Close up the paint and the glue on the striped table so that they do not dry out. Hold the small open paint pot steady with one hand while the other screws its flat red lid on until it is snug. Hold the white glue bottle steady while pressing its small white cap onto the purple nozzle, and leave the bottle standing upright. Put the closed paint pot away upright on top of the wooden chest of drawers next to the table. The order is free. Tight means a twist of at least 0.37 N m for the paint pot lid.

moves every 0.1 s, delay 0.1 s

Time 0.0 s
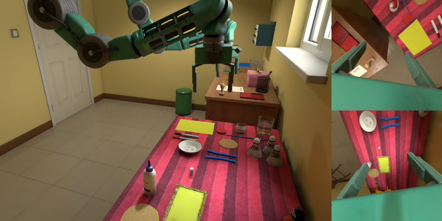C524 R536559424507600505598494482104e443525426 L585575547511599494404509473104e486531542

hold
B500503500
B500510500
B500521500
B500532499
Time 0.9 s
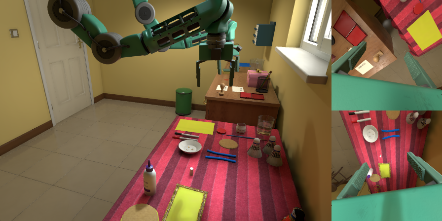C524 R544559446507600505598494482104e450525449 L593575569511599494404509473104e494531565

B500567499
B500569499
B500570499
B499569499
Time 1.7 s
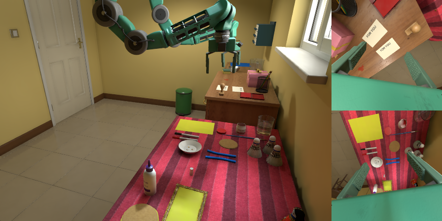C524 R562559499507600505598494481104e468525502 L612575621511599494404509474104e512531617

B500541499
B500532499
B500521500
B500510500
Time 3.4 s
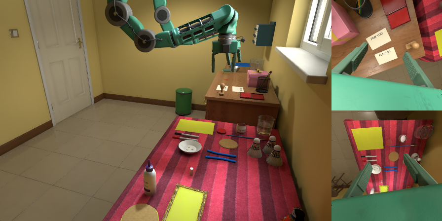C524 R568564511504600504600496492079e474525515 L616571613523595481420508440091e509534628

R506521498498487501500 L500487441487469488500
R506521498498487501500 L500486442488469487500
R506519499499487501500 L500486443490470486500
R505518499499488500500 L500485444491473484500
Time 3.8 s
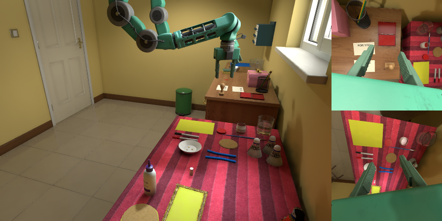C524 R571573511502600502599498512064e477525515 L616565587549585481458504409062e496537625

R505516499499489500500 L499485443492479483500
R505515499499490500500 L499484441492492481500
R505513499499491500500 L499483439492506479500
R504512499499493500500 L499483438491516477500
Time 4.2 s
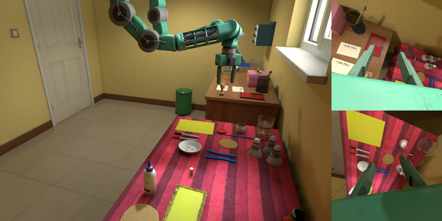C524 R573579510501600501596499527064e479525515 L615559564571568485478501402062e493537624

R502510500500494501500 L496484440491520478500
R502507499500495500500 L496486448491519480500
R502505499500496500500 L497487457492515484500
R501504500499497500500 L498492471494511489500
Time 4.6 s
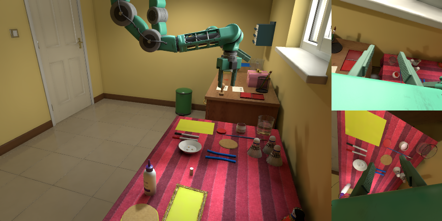C524 R574583510500600500594500534064e480525515 L614553543581546463458500409062e490537625

R502503500 L499494481496507493500
R501502500500499500500 L500497492498504496500
hold
hold
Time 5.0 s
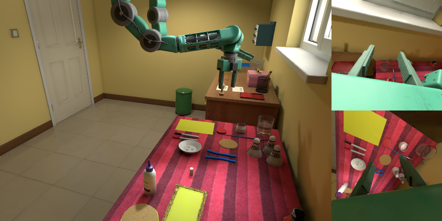C524 R574584510500600500593500537064e480525515 L613550534580535452449500414062e490538625

hold
hold
R500501500 L500501500
R500505500e500505500 L500505500e500506500
R500511500e500511500 L500510500e500512500
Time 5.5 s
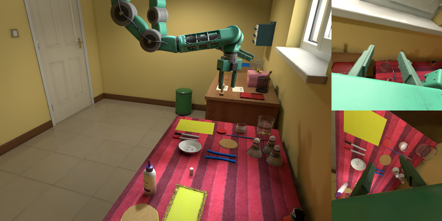C524 R574584510500600500593500537064e480525515 L613550534580534451448500415062e490538625

R500517500e500518500 L500516500e500518500
R500520500e500522500 L500520500e500521500
R501525500e500525500 L500527500e500524500
R500530500e499526500 L500531500e499525500
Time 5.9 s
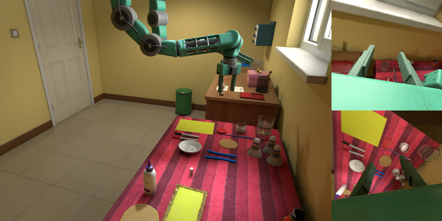C524 R574590510500600500593500537064e480531515 L613556534580534451448500415062e490544625

R500530500e499525500 L500529500e500524500
R500526500e499524500 L500526500e500524500
R500523500e499524500 L500523500e500524500
R500523500e499524500 L500523500e500524500
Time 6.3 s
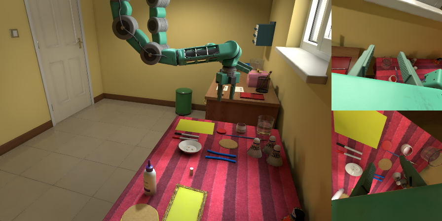C524 R574602510500600500593500537064e480541515 L613568534580534451448500415062e490553625

R500524500e500524500 L500523500e500524500
R500524500e500524500 L500524500e500524500
R500524500e500524500 L500524500e500524500
R500524500e500524500 L500524500e500524500
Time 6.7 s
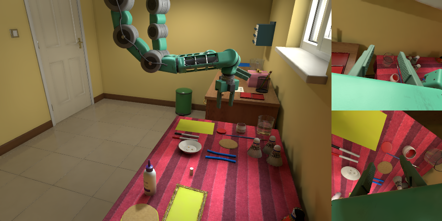C524 R574612510500600500593500537064e480553515 L613578534580534451448500415062e490565625

R500523500e500524500 L500523500e500524500
R500524500e500524500 L500524500e500524500
R500523500e500523500 L500523500e500524500
R500525500e500524500 L500525500e500524500
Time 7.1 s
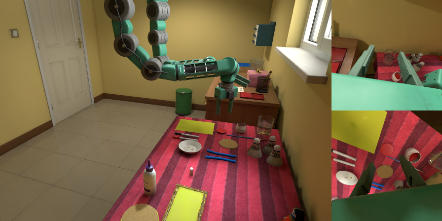C524 R574622510500600500593500537064e480562515 L613588534580534451448500415062e490575625

R500523500e500524500 L500523500e500524500
R500523500e500524500 L500523500e500524500
R500522500e500524500 L500522500e500524500
R500520500e500524500 L500520500e500524500
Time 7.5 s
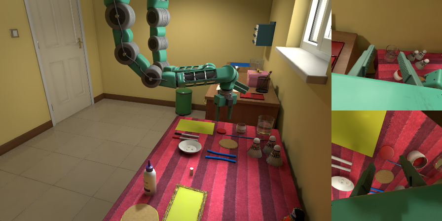C524 R574631510500600500593500537064e480572515 L613597534580534451448500415062e490584625

R500516500e500521500 L500516500e500522500
R501509500e500513500 L500509500e500514500
hold
L500501500
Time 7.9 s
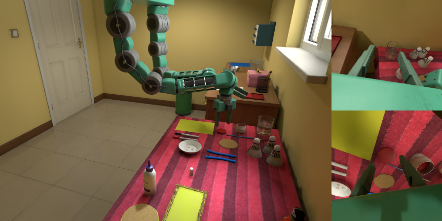C524 R574637510500600500593500537064e480578515 L613602534580534451448500415062e490590625

hold
hold
hold
R499509501
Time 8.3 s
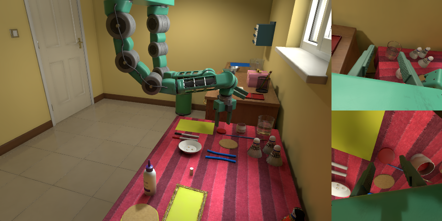C524 R574637510500600500593500537064e480578515 L613603534580534451448500415062e490590625

R499518501
R498523501
R500520501
R500517500
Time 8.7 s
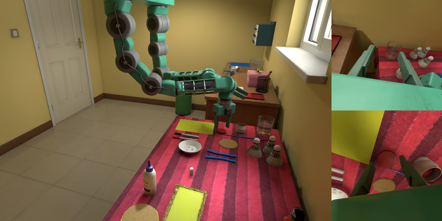C524 R574644510500600500593500537064e480579515 L613603534580534451448500415062e490590625

R500512500
hold
R500502500
hold
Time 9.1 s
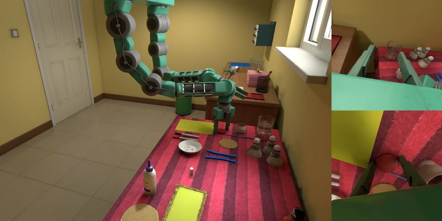C524 R574647510500600500593500537064e480579515 L613603534580534451448500415062e490590625

R500500500500500500478
R500500500
hold
hold
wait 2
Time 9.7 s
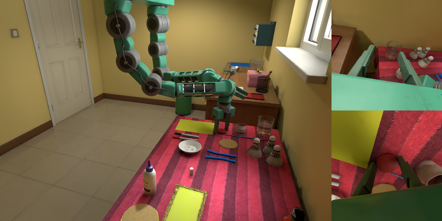C524 R574647510500600500593500537052e480579515 L613603534580534451448500415062e490590625

hold
hold
hold
hold
R499488499 L497504496
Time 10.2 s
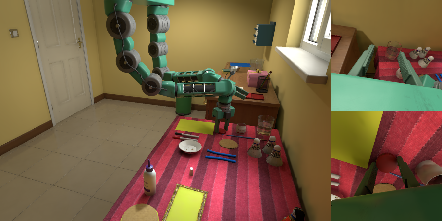C524 R574647510500600500593500537051e480579515 L613603534580534451448500415062e490590625

R497475497 L494509492
R493461489 L490516486
R491458481500500500500 L488519483
R508465473 L486523480
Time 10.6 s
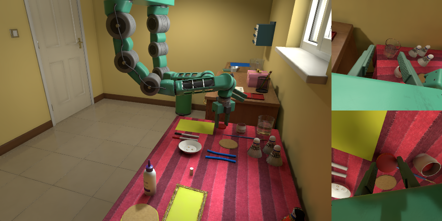C524 R572636508500600500593500537051e478579515 L611607531580534451448500415062e490590625

R529479468 L485525478
R546488466 L485527477
R549492468 L486526477
R541495473 L484527479
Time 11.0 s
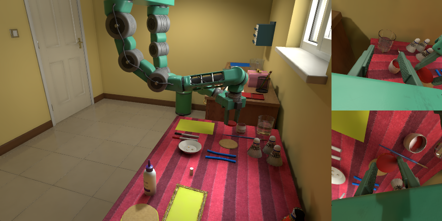C524 R586628494500600500593500537051e493569509 L604618521580534451448500414062e491590623

R533497478 L485526480
R524498484 L487524483
R516499490 L490520485
R507500496 L491516489
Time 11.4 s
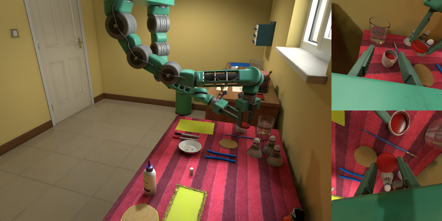C524 R597627487500600500593500537051e504561506 L599628514580534451448500414062e492590620

R502501499 L492514491
L495510494
L497506496
L499503498
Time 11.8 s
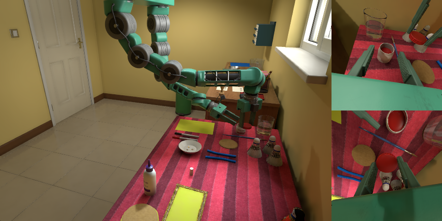C524 R597627486500600500593500537051e504560505 L597632511580534451448500414062e493590618

hold
hold
hold
R502501511 L506509496
R503502524 L512518493
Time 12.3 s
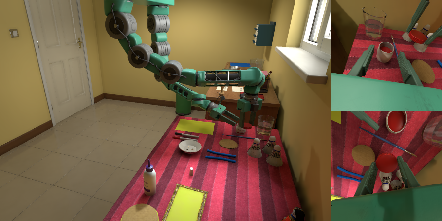C524 R597627487500600500593500537051e504560505 L596632511580534451448500415062e493590618

R505504538 L517524490
R506504544 L517522491
R505506542 L514518492
R504506535 L510511494
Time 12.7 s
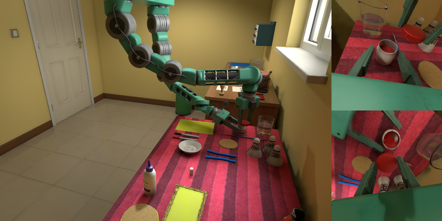C524 R599628499500600500593500537051e505561510 L602640507580534451448500415062e499588611

R502509521 L505505497
R501509509
R500507501
R500503500
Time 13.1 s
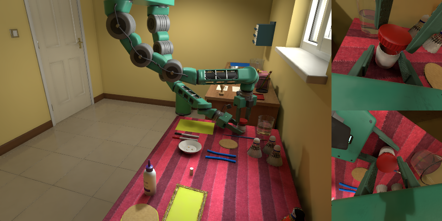C524 R600631509500600500593500537051e506561514 L605643506580534451448500415062e501586607

L500500499
R500500500 L500500499500500500479
L500500500
hold
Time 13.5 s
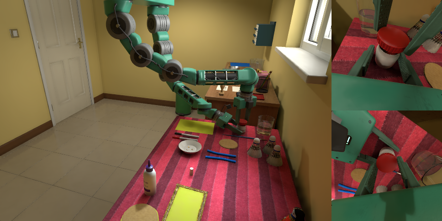C524 R600632509500600500593500537051e506561514 L605643506580534451448500415062e501586607

hold
hold
hold
hold
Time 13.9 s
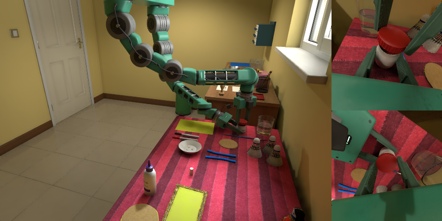C524 R600632509500600500593500537051e506561514 L605643506580534451448500415048e501586607

hold
L500500500500500500490
hold
hold
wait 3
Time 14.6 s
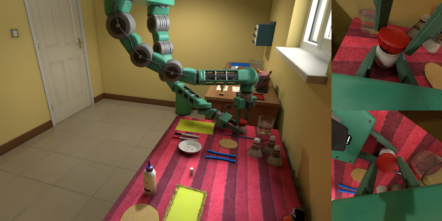C524 R600632509500600500593500537051e506561514 L605643506580534451448500415048e501586607

hold
R500504500
R500508501
R500510501
R500508500
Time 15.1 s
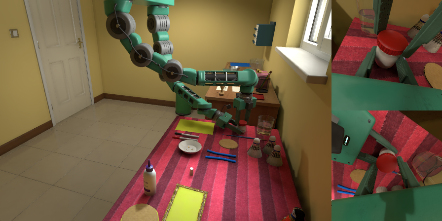C524 R600634509500600500593500537051e506561514 L605643506580534451448500415048e501586607

R500507500
R500505500500502500500
R500503500500512500500
R500502500500524500500
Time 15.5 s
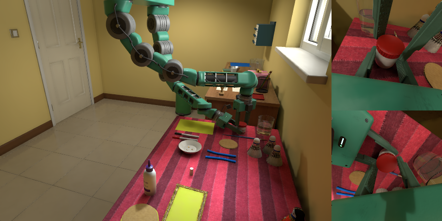C524 R600636509500600500594500535051e506561514 L605643506580534451448500415048e501586607

R500502500500540500500
R500502500500552500500
R500502500500558499500
R499502500500559499500
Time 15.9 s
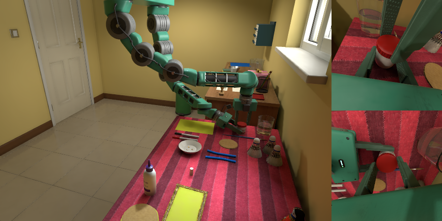C524 R600636509500600500595500469051e507561514 L605643506580534451448500415048e501586607

R499502500500560500500
R499502500500561500500
R499502500500560500500
R499502501500560500500
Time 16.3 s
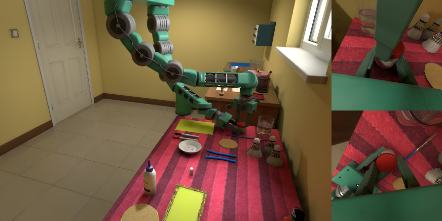C524 R600636509501600500552500415051e506562514 L605643506580534451448500415048e501586608

R499502501500560500500
R499502501500559500500
R498502501501558500500
R499503501501559500500
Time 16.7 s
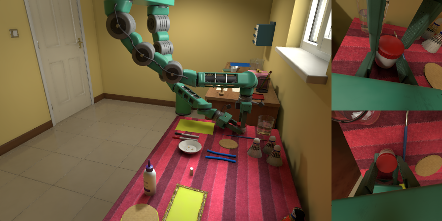C524 R600636509501600499473500404051e506562514 L605643506580534451448500415048e501586608

R499503501501559501500
R499503501501559501500
R499502502500560500500
R499502502500560500500
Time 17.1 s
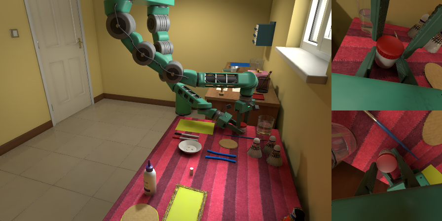C524 R600637509500600499407500463051e506563514 L605643506580534451448500414048e501586607

R499502502501559500500
R499503502501559500500
R499503502501559500500
R499503502501559500500
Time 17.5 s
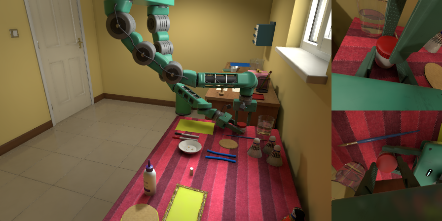C524 R600637509500600499409500541051e506563514 L605643506580534451448500414048e501586608

R500502502501559500500
R500502502501557500500
R500502502501546500500
R500502502501534499500
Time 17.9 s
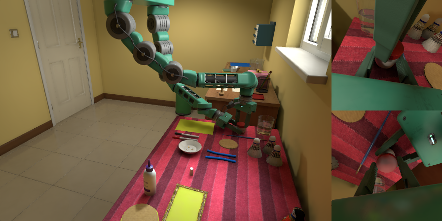C524 R600637509500600499454500589051e506563514 L605643506580534451447500415048e501586608

R500502502500520499500
hold
hold
R500502500501502500500
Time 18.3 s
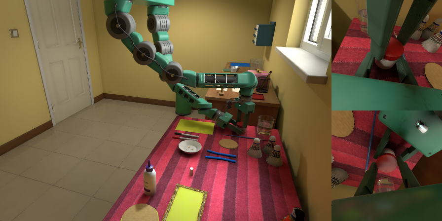C524 R600637509500600499475501597051e506564514 L605643506580534450447500415048e502586608

hold
hold
R500502500500501500515
hold
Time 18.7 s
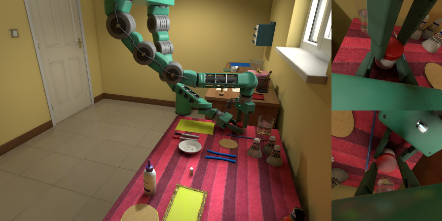C524 R600637509500600500475500597051e506563514 L605643506580534450447500415048e502586608

hold
hold
R501500500500501499500
hold
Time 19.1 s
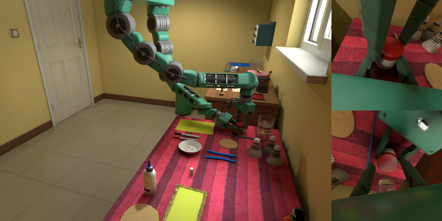C524 R600637508500600500476500597065e506563514 L605643506580534451448500415048e501586608

R498496501
R497485500500498500500
R490474494499491500500
R479468484497480500500
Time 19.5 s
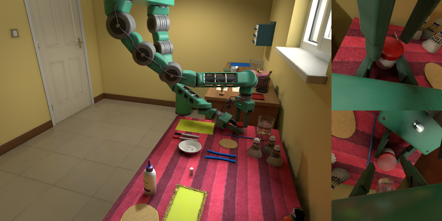C524 R599632508500600499472501596066e504565514 L605643506580534451448500415048e501586607

R465470476495470501500
R458473472495465502500
R457475470495462502500 L499494500
R457475469494459503500 L500482501500499500500
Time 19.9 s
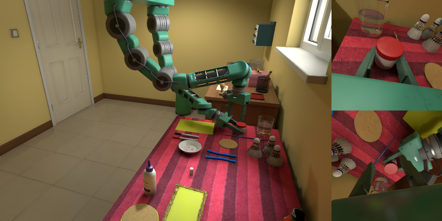C524 R586622500501600494439505579066e494572513 L605643506580534451448500415048e501586607

R457475469493455504500 L502465504500497500500
R457475469492452505500 L503453511500495500500
R460476470490452506500 L503445516500492500500
R463477471487454506500e468508502 L503442520500490500500
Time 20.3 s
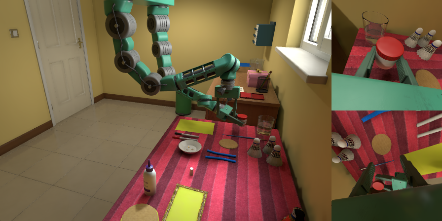C524 R568610486503599484402507521066e477578512 L605626510583535456453500412048e498588613

R468480473483460504500 L504442521500489500500
R475482474477468501500 L505442521500489499500
R481484478473476497500 L505443523500489499500
R486486481472482494500 L504444526500489499500
